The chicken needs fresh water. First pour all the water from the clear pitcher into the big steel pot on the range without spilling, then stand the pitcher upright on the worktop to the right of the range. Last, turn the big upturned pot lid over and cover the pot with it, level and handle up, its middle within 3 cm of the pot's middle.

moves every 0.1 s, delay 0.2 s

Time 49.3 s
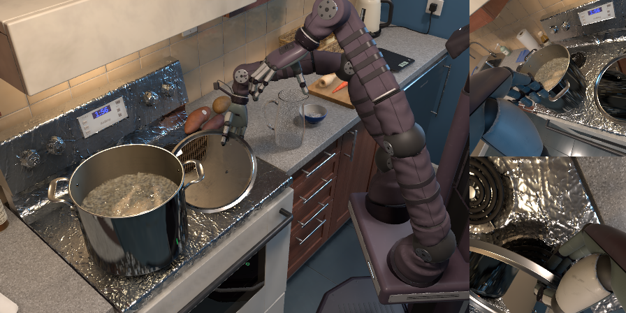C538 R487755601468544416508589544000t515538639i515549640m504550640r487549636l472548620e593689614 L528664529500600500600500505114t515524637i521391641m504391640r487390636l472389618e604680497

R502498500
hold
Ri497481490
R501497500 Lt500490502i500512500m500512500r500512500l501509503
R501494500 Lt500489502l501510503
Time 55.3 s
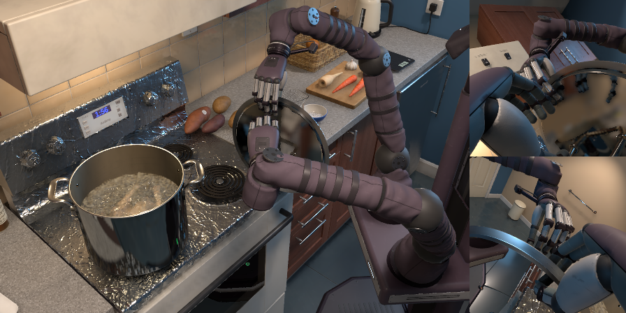C538 R527682535496596472470472409000t516540638i521551641m504548639r488545636l473547620e609678604 L522694508508557582490582444051t515491639i521425641m504425640r488424636l473421621e600693443

R515487486492487504500 L509524484509510507500
R512489489494490503500 L507519488507508505500
R508492493495493502500 L505513492505506503500
R506493496497495501500 L504508495503504502500
L503503498
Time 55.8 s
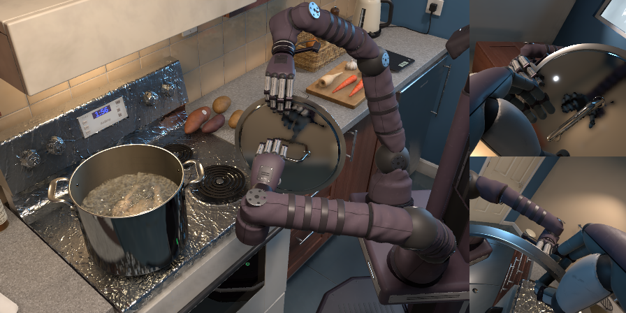C538 R532677528496592461490461409000t516539638i521551641m505549640r488546637l472546620e608679604 L525704501515546588474587459051t515491639i521425641m504425640r488424636l473421621e596699437

R503497500499499500500
hold
R501498501
hold
hold
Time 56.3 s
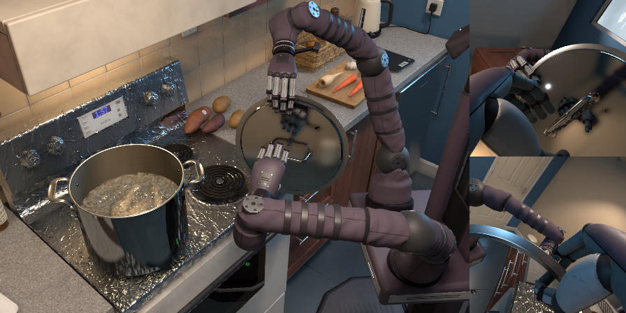C538 R532676528496592460491460409000t516539638i521551641m505549640r488546637l472546620e608679604 L526705500516545588473587460051t515491639i521425641m504425640r488424636l473421621e595700437

hold
L502499501
L503499501
hold
hold
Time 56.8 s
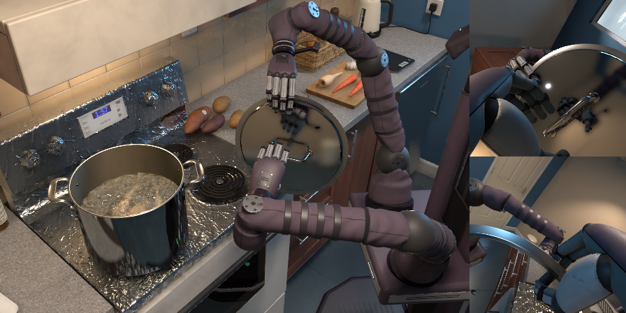C538 R532676528496592460491460409000t516539638i521551641m505549640r488546637l472546620e608679604 L526705501516545588473587460051t515491639i521425641m504425640r488424636l473421621e596700437

hold
L503498503499501499500t500496500i500505500m500504500r500505500l500505500
Rt495531484i497473483m500492495l501500500 L504497506499502497500
L507496511498503496500i500505500m500504500r500505500l500505500
L509496516498504495500i500505500m500504500r500505500l500505500
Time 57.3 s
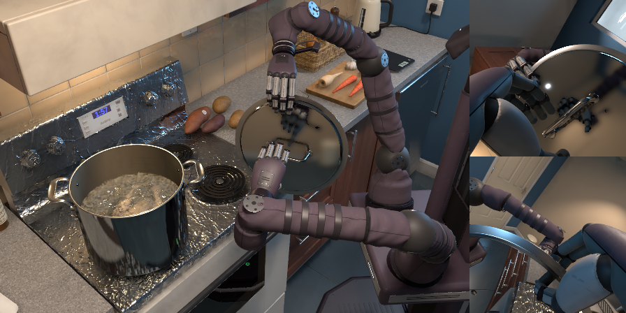C538 R532676528496592460491460409000t516540638i521551641m504549640r488546637l473547620e608679604 L527704501518546587474588459044t515488639i521429641m504428640r488428636l473425621e596699437

Rl501499499 L511497520498505494500t500499500i500505500m500504500r500505500l500505500
L512499523498505495500t500498500i500505500m500504500r500505500l500505500
L510501523499503496500t500496500i500505500m500504500r500505500l500505500
L509502520t500496500i500505500m500504500r500505500l500505500
Rm501492496l499500500 L507502515t500495500i500505500m500504500r500505500l500505500
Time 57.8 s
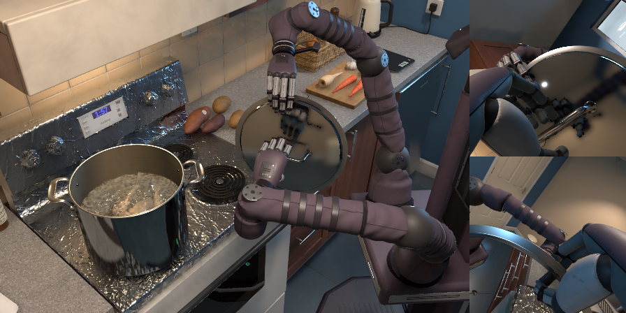C538 R532676528496592460491460409000t516540638i520551641m504549640r488546636l474547620e608679604 L531704509526547585478588458035t515485639i521436641m504434640r488435636l473432621e595698439

L505501510t500496500i500505500m500504500r500505500l500505500
Lt500496500i500505500m500504500r500505500l500505500
Lt500496500i500505500m500504500r500505500l500505500
Lt500496500i500505500m500504500r500505500l500505500
Lt500495500i500505500m500504500r500505500l500505500
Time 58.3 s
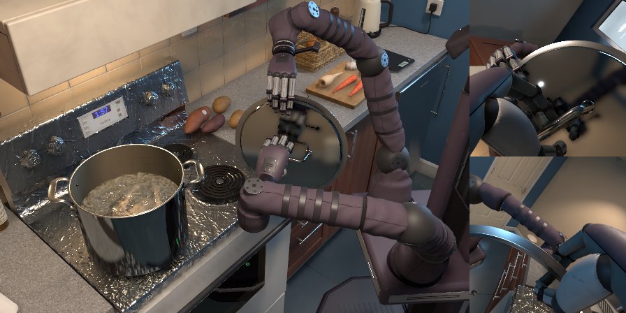C538 R532676528496592460491460409000t516540638i520551641m505549640r488546637l473547620e608679604 L532705513527546585478588458021t515479639i521445641m504441640r488443636l473440621e596697440

Lt500495500i500505500m500504500r500505500l500505500
Lt500495500i500505500m500504500r500505500l500505500
Lt500495500i500505500m500504500r500505500l500505500
Lt500495500m500504500r500504500l500504500
Ri497472483l500498499 Lt500495500m500504500
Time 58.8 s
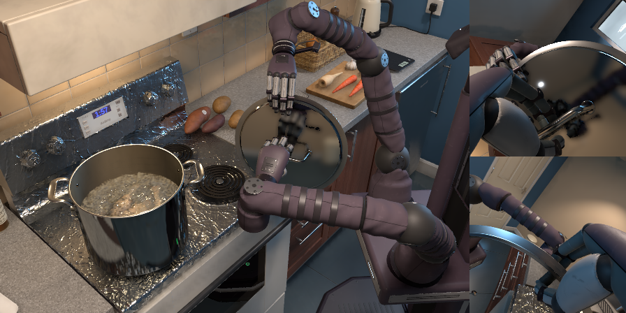C538 R532676528496592460491460409000t516540638i520551641m505549640r488546637l473547620e608679604 L532705513527546585478588458005t515471640i521453641m504448640r488452636l473449621e596697440

Lt500495500m500504500
Lt500495500m500504500
Lt500495500m500504500
Lt500495499i500503499m500501500
Lt501483494i499510495m500503498l500501499
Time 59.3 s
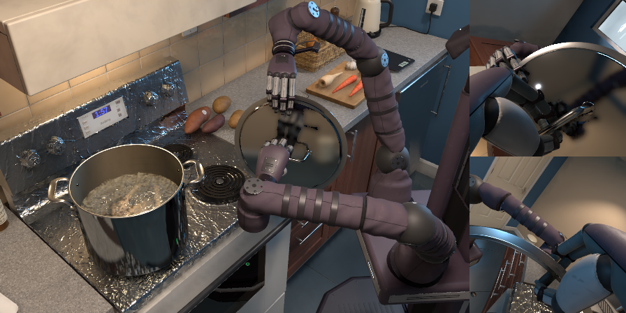C538 R532676528496592460491460409000t516539638i522551641m505549640r488546637l473547620e608679604 L532705513526546585478588458000t515465640i521453641m504453640r488454636l473451621e596697440

L501498501499500500500t502481492i498513494m500504497r500504500l500502499
R501497503497499500500 L501497500498500500500t502482493m500504498l500501499
R500497505495498500500 L501494500497499499500t503479492i497514494m500504498
R499498509491497500500 L501491499495497498500t504475490i497516492m500505498
R498499512488495500500 L501487498493495498500t504472487i497518490m501506497
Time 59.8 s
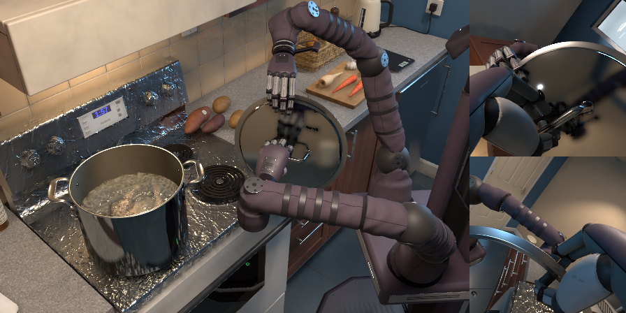C538 R532676528496591458492458410000t516539638i522551641m505548640r488546636l473546619e608679604 L532704513526548584479588457000t514462639i521455641m504455639r488458636l473451620e596697440

R496500515485494500500 L500483497491494498500t505468484i499521488m501507496
R494501516482493501500 L500480496490493498500t506465482i499523487m501507496
R493502515480492501500 L499478496489493498500t506464481m500508495
R492504514479492501500 L500477496488492498500i496522487
R492505513479491501500 L500476496488492498500
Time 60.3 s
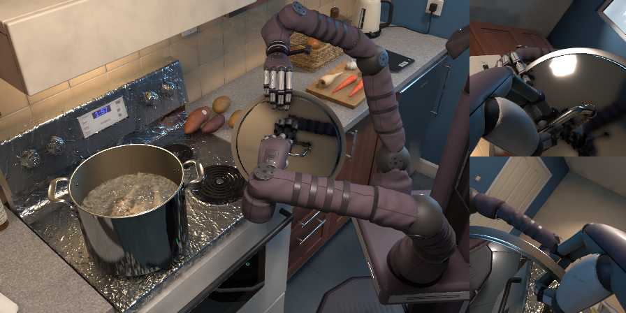C538 R530676533499579439500439421000t516539638i522550641m505548640r488546636l473546619e608680609 L531699511521557579485582445000t514460638i521456641m504456639r488458636l473450620e601692443

R491508511479491501500e484511515 L500476496488491498500i496523487m501508496
R491509508479491501500 L500476496488491499500
R491510505479492501500 L499476496488491499500
R491510502479492501500 L500476496488491500500t507464481m501509495
R491511499479492502500t496532485i496474484m500493497l501500500 L500476496488490500500
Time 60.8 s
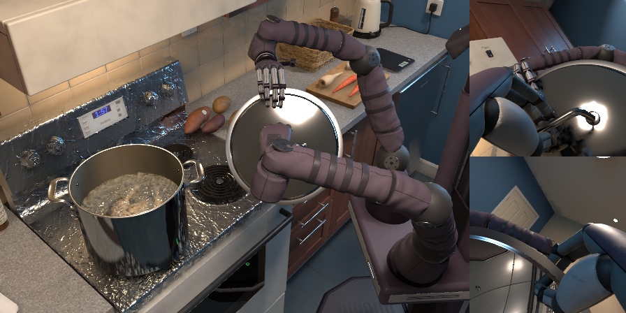C538 R526678536505557418510418444000t516539638i522550640m505548640r488546637l473546619e603684614 L530690508513570570495571430000t513460638i521456641m504456639r488458636l472450621e606687447

R490511497478492502500 L500476496488490501500m500509495
R490512494478492502500l499501501 L499476496489490501500
R490512491478492502500 L499476496489491502500
R490512488479492502500 L500477496489491502500
R491511486480492503500 L500478496489492503500
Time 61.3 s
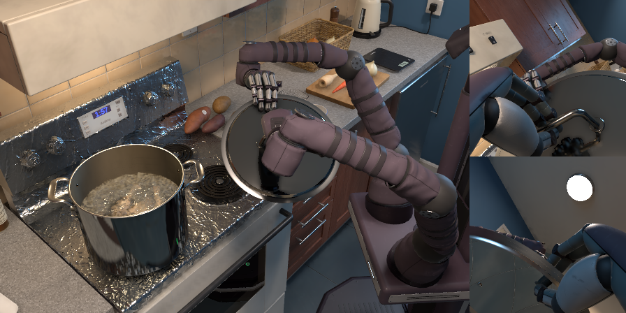C538 R521681535513529405518405474000t516538639i521550640m505548640r488546637l473546620e591692619 L529682505504581558505558419000t513460638i521456641m503457639r488458636l472449621e609684451

R493509486482493503500 L500480497490492503500
R495508487485494502500 L500482497491493502500
R496506488488495502500 L501486498493495502500
R498505490492496501500 L501489499495496501500
R500503493495497501500 L501493499497497501500
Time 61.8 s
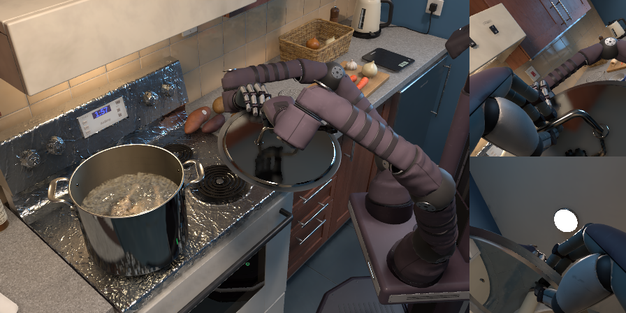C538 R517683531521504402522403500000t515538639i521550640m505548640r488546637l472546620e578702620 L528675503496589546511546412000t513459638i521456641m503457639r488458636l472449621e608683455

Li496523486
hold
hold
R501498500500500500500
hold
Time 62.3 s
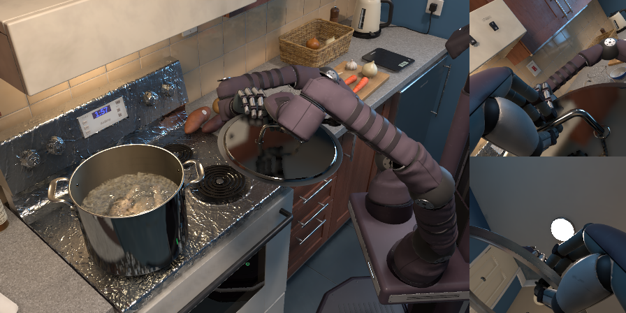C538 R517684529523500403523403506000t515538639i521550640m505548640r488546637l472546620e575705619 L528674503494590544513544411000t513459638i521456641m503457639r488458636l472448621e609683455

hold
hold
hold
R503501499t498522491i498483491m500496498r500498499
Rt499505498i500496498m500499499r500499500
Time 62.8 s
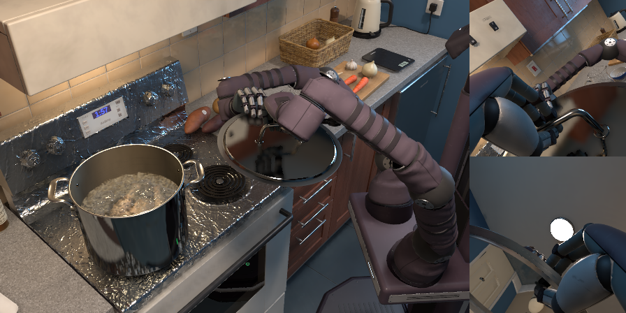C538 R516683530523499403522403506000t515538639i521550640m505548640r488546637l472546620e575705619 L528674503494590544513544411000t513459638i521456641m503457639r488458636l472448621e609683455

Rt500499500i500501500m500502500r500502500l500502500
Rt499497500i500503500m500504500r500504500l500504500
Rt499493500i500506500m500507500r500509500l500509500
Rt500478500i500519500m500516501r501516500l500520500
Rt500469500i499526500m500522501r500528500l500525501
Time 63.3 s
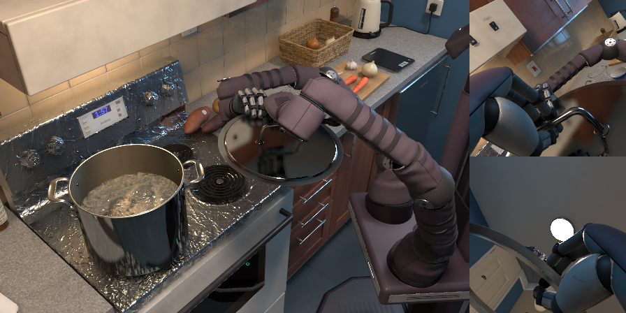C538 R517684529523500403523403506004t515534639i521554640m505553640r488550637l472551620e575705619 L528674503494590544513544411000t513458638i521456641m503457639r488458636l472449621e608683455

Rt500477500i500520500l501520501 L502497500m501509495
Rm500513500r499515499l500513500 Ll500501500
Ri500502500l500508499 Lt507465481
Li495524486
Ll500503499
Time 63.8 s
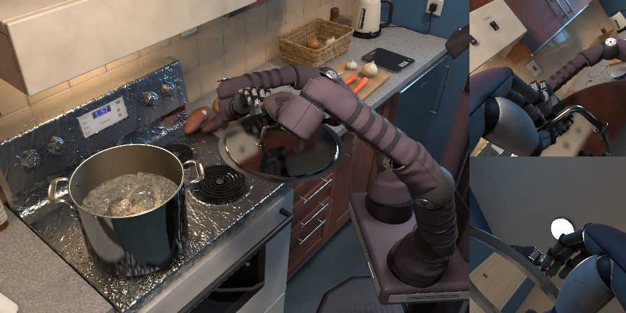C538 R517684529523500403523403506059t515504639i521579640m505578641r487580636l472581620e575705619 L528674503494590544513544411000t513458638i521456641m502457638r488458636l472450621e609683455

Rl500501500 Lt507465481
Lm502508496
Rm499501500
hold
hold
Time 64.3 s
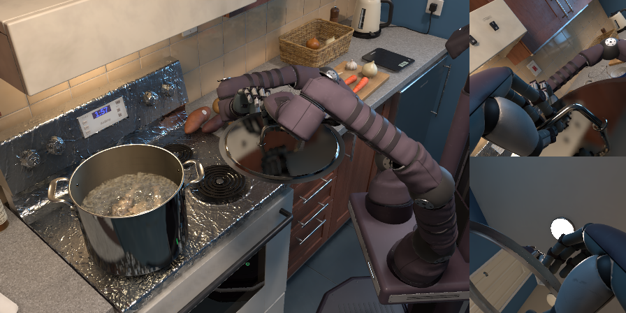C538 R517684529523500403523403506060t515504639i521579640m504579641r487580636l472583620e575705619 L528674503494590544513544411000t514456637i522456641m503459638r488458636l472451621e609683455

hold
R501499501
R500501504501500501500
R499502509 Li494524486
R496503518
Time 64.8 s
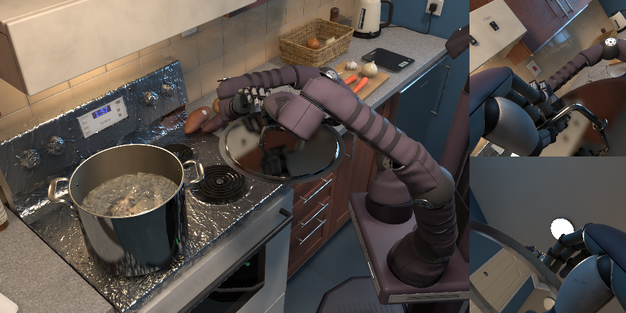C538 R517684530523500403523403506060t515504639i521579640m504580641r487580636l472583620e575705619 L528674503494590544513544411000t514456637i522456641m503459638r488458636l472451621e609683455

R493503527
R490503537 Ll501502499
R488501544 L501498500
R488497549 L498498501500499501500
R489491548 L493499502500497501500
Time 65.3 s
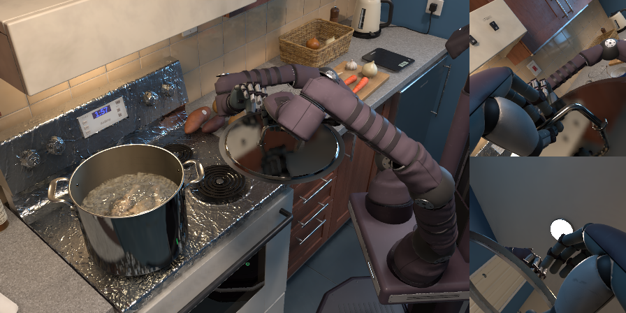C538 R512685544523501403523403505060t515504639i521579640m504580641r487580636l472583620e575707622 L527674503494590544513544411000t514456637i522456641m503459638r488458636l472451621e609683455

R491485543 L486500503501494502500
R494481536 L480500504501491502500
R498478527 L472501505502487503500
R500478518 L465501507502484504500
R502480510 L458503509503481505500
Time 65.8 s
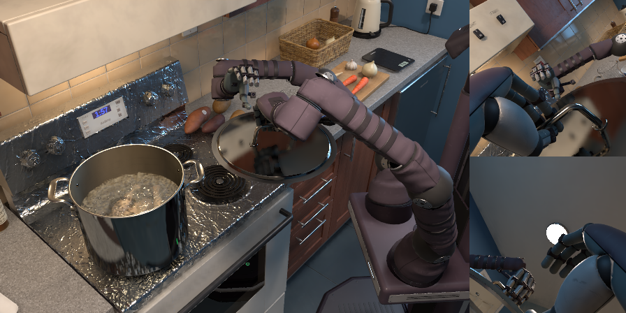C538 R509679560523501403523403505060t515504639i521579640m504580641r487580636l472583620e575710625 L519675505486589544523546414000t514456637i522456641m503459638r488458636l472451621e608683456

R502485505 L453504510503480505500
R502490502 L450505511503478506500
R502495501 L449505512503478506500
L449505512503477506500
L449505512504477506500
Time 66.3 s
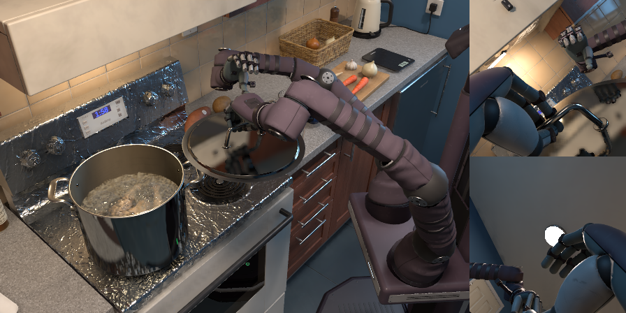C538 R509674562523501403523403505060t515504639i521579640m504580641r487580636l472583620e575709624 L499678509470586541542551425000t514456637i522456641m503459638r488458636l472451621e605683458

L449505512504477506500
L449505512504477507500
L448505512503478507500
L448506510503478507500l500501500
L447507508504479507500i494525485
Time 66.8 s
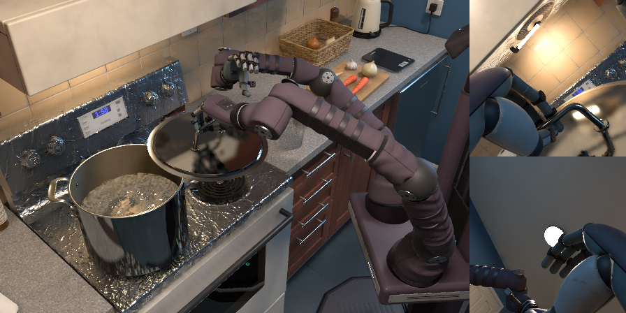C538 R509674562523501403523403505060t515504639i521579640m504580641r487580636l472583620e575709625 L475681515452581533560558445000t514456637i522456641m503459638r488458636l472451621e600683464

L446508504505480508500
L444509501505481509500l500503499
L444511497505481510500
L443513494506482510500
L444514491506484510500l501503499
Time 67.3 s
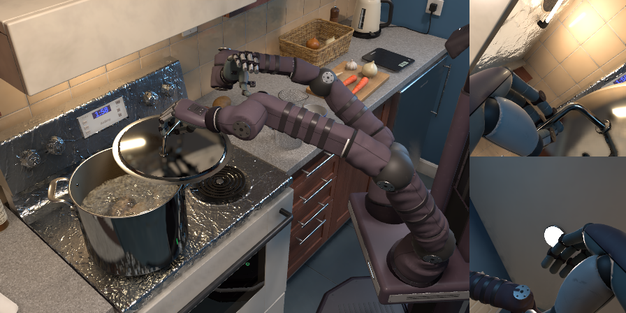C538 R509674562523501403523403505060t515504639i521579640m504580641r487580636l472583620e575709625 L447687516435573520567568470000t514456637i522456641m503459638r488458636l472450621e590687477

L447515490506486510500
L453516490505487510500
L461517492504489509500
L469517494503491507500
L478516495502493506500
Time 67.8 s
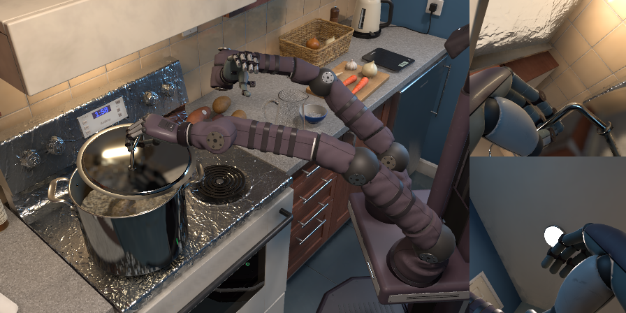C538 R509674562523501403523403505060t515504639i521579640m504580641r487580636l472583620e575709625 L427695513425565513563576487000t514456637i522456641m503459638r488458636l472451621e575699494

L485516496
L493515498
L499514498
L502512498500499501500
L502509498
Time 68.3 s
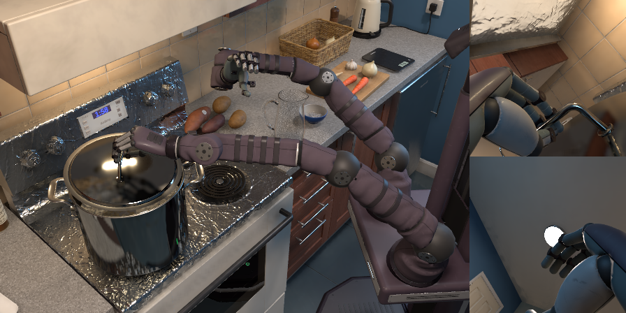C538 R509674563523501403523403505060t515504639i521579640m504580641r487580636l472583620e575709625 L419703512421560510560580492000t514456637i522457641m503459638r488458636l472451621e570707502

L502506498
L503504496
L503503496
hold
hold
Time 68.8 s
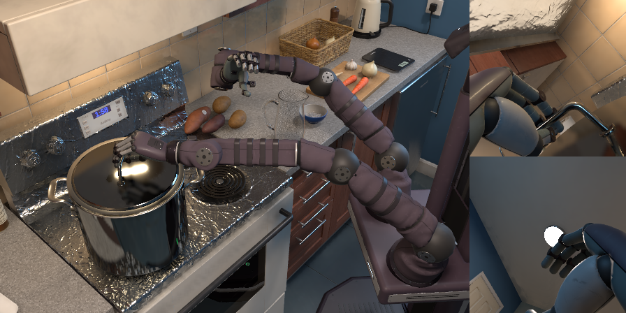C538 R509674563523501403523403505060t515504639i521579640m504580641r487580636l472583620e575709625 L419706513420560510559580492000t514455637i522456641m503459638r488458636l472450621e570707504

hold
Lm502508496
hold
hold
R503499497 Lm500509495
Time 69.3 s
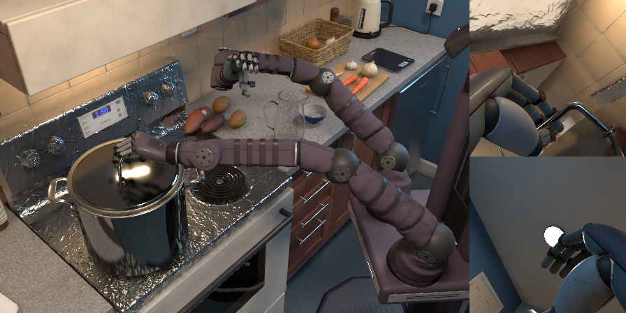C538 R509674563523501403523403505060t515504639i521579640m504580641r487580636l472583620e575709625 L419706513420560509559580492000t515455637i523456641m505458639r488458636l472451621e570707505

hold
hold
hold
hold
L504498495
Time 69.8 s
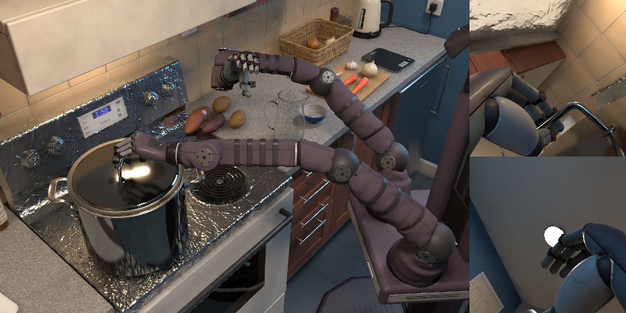C538 R509674562523501403523403505060t515504639i521579640m504580641r487580636l472583620e575709625 L419706513420560509559580492000t515455637i523456641m505458639r487458636l472451621e570707505

hold
L504496495
L505495494
L506494493
L507494492
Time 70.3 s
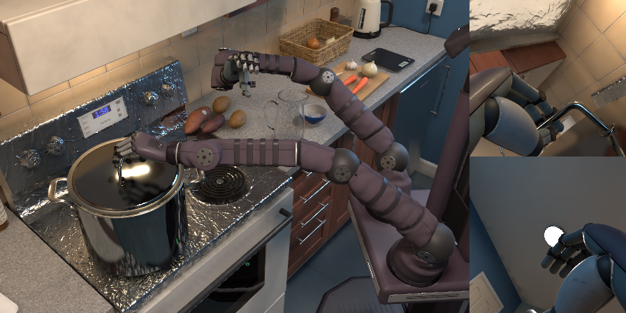C538 R509674562523501403523403505060t515504639i521579640m504580641r487580636l472583620e575709625 L419705512421560509559580492000t515455637i523456642m505458639r487458636l472451621e570707504

L507496491r501505497l501502499
L507499491
L506502491i493526484
L506504491i493527484
L506505491i494525486l500503499
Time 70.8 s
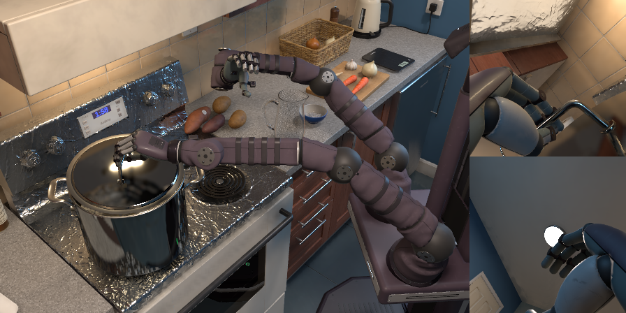C538 R509674562523500403523403505060t515504639i521579640m504580641r487580636l472583620e575709625 L420704512420560510559580492000t515454637i523454642m504458639r487458636l473451621e571705504

L506505491
L506505491
Li494527485
hold
hold
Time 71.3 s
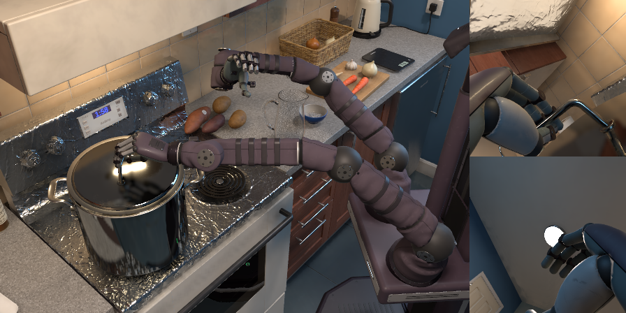C538 R509674562523501403523403505060t515504639i521579640m504580641r487580636l472583620e575708625 L420706512420560510559580492000t515453637i523453642m504458639r487457636l472451621e571705504

L506502491
L505501493
L504500494
L502498496
L501495498
L501492500
R501499499 L501488500
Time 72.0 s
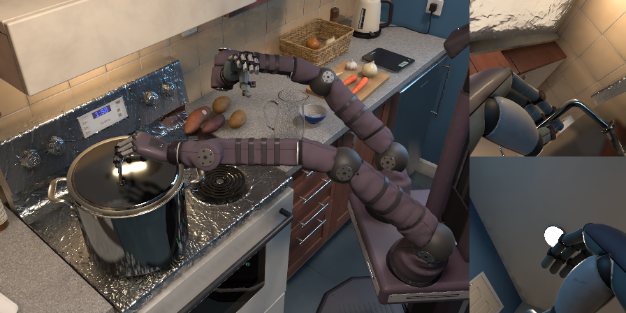C538 R510674562523501403523403505060t515504639i521579640m504580641r487580636l472583620e575708625 L420705512421560509560580492000t515453637i523454642m504458639r487458636l472452621e571706504

L502486500
L502485500
L504486498r501502499
L505488496
R502499498 L507490493
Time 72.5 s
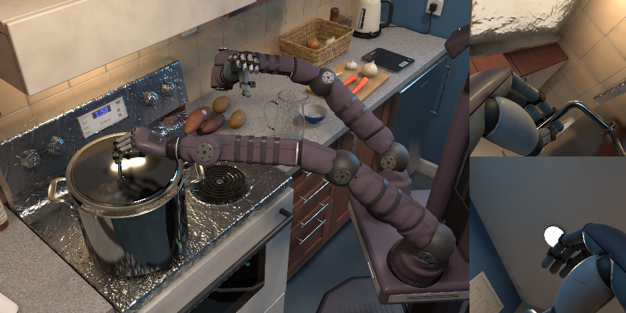C538 R509674562523501403523403505060t515504639i521579640m504580641r487580636l472583620e575709625 L420701512421560509560580492000t515454637i522455642m504458639r488460635l472453620e569707502

L506494494501500500500l500501500
L505496496
L504497498
R502499499
hold
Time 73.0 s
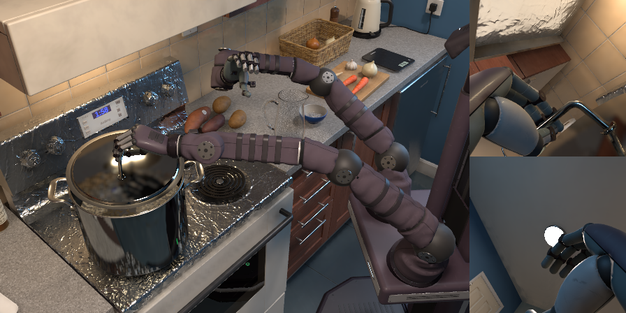C538 R509674562523501403523403505060t515504639i521579640m504580641r487580636l472583620e575709625 L421699511421560510560580493000t515454637i522455642m504458639r488459635l472453620e571705501

hold
Ll500502499
hold
L503497498
R502499499 L504497498l501501500
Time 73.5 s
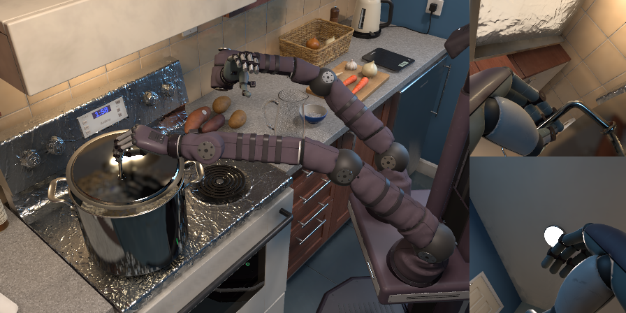C538 R509674562523501403523403505060t515504639i521579640m504580641r487580636l472583620e575709625 L421699511421560510560580493000t515454637i522455642m504458639r488460635l472454620e571705501

hold
hold
L503497499
Lr500501499
hold
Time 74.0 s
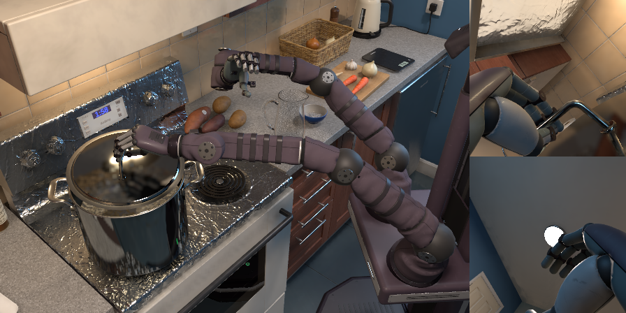C538 R509674562523501403523403505060t515504639i521579640m504580641r487580636l472583620e575709625 L421699510421560510560580493000t515454637i522455642m504458639r488460635l473454620e571705501

hold
L503498499500500500500
L502499499499500500500
L502500499498500500500
L502501500497500500500
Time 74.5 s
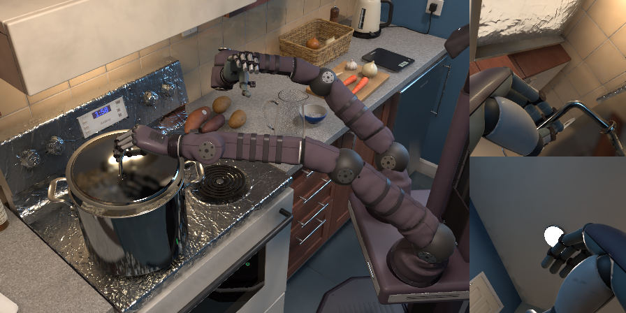C538 R509674562523501403523403505060t515504639i521579640m504580641r487580636l472583620e575709625 L421699510421560509560580493000t515454637i522455642m504458639r488459635l473454620e571705501

L503503500497500500500
L503504500496500501500
L503505500496500501500
L503506499r500501500
L502506499497500500500
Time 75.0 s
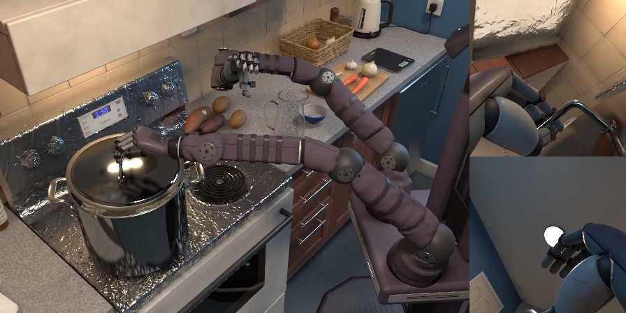C538 R509674562523501403523403505060t515504639i521579640m504580641r487580636l472583620e575709625 L421702510420560506559580488000t515454637i522455642m504458639r488459635l473454620e571705502

L503507499
L502506499l500502499
L503506499i494524486
L502506499
L502506499
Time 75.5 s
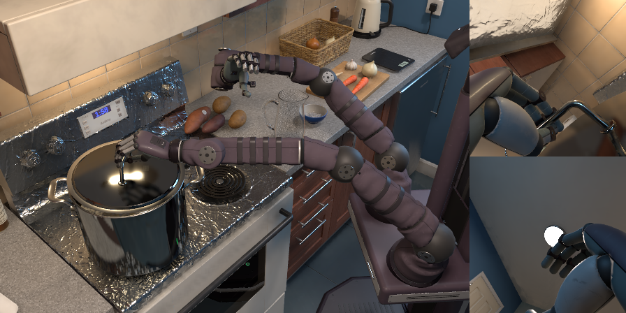C538 R509674562523501403523403505060t515504639i521579640m504580641r487580636l472583620e575709625 L421705510420560505559580486000t515454637i523455642m504458639r487459636l472454620e572705504

L502504499l500501500
L503502499
L503501499
L503501499l501502499
hold
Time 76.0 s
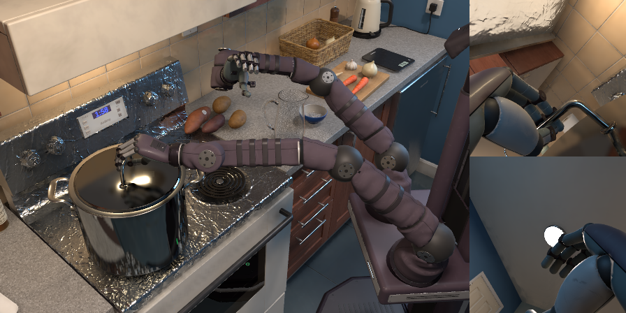C538 R509674562523501403523403505060t515504639i521579640m504580641r487580636l472583620e575709625 L421707510420560504559579486000t515454637i523455642m504458639r487459636l472453621e572705505

hold
hold
L503497499
hold
hold
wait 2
